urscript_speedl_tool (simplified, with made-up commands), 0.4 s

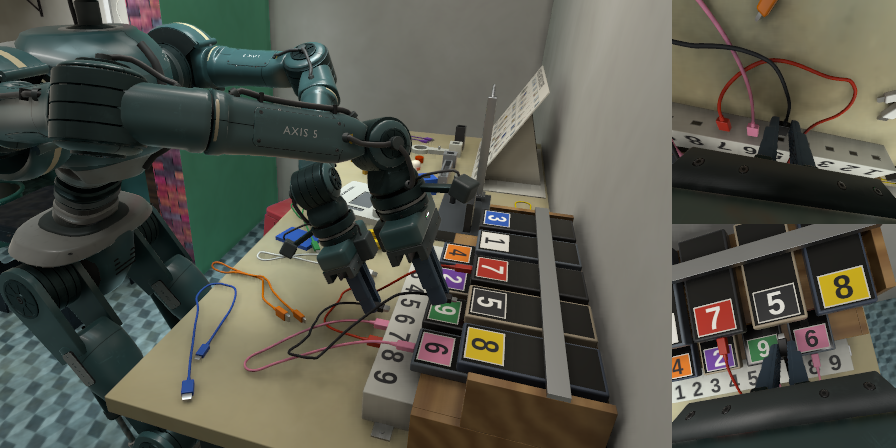R 137 368 540, 40 90 -14, -32 -1 -95, 11. L 60 466 652, 42 90 -14, 32 0 95, 15. Base. Camera 503, 0 45 89, 100 -1 0

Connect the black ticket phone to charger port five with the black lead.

right: speedl(in_tool([0.021, 0.008, 0.002, 0.00, 0.00, 0.00]), a=5)
right: rq_move(254)
left: speedl(in_tool([-0.017, 0.002, 0.003, 0.01, 0.02, 0.00]), a=5)
left: rq_move(254)
set_base([0.000, 0.000, 0.000])
